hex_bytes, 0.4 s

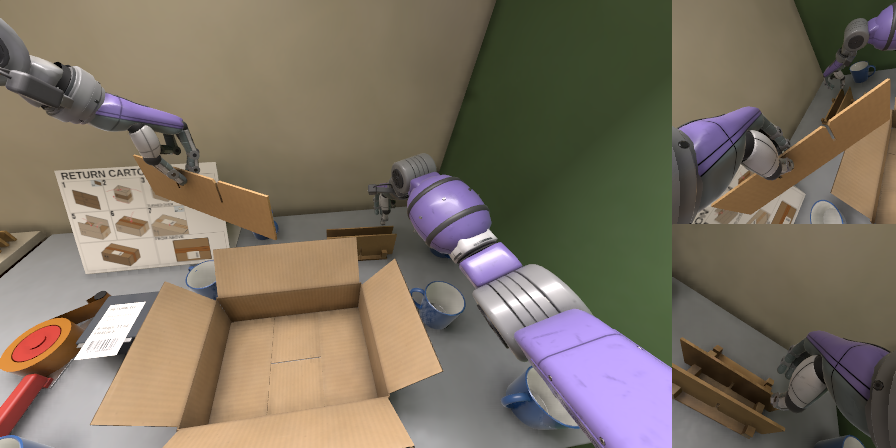R 135 421 517, 0 100 0, -8 0 100, 30, tips 15 24 125, 23 69 125, 6 69 125, -10 40 66. L -266 195 352, 3 100 4, -49 5 -87, 0, tips 16 -39 124, 24 -54 125, 7 -53 125, -10 -43 56. Base. Head 7 41. Camera 1338, 0 66 75, 100 0 0

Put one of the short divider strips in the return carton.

800801A2A800800800AF48008008008008008008008008008008008007FF8017F6800800800FFF800800800800800800800800800800800800800800800800800
